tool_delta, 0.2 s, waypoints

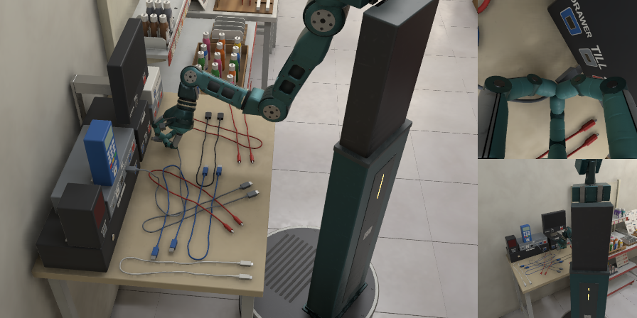R -228 1188 1333, -52 85 7, -31 -26 91, 0, tips 0 -9 137, 5 3 134, -8 5 137. Base. Camera 1220, 1 69 72, 100 -1 0

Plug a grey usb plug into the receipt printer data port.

R504502502500500500502t500515488i486492488m519489483 B500500500
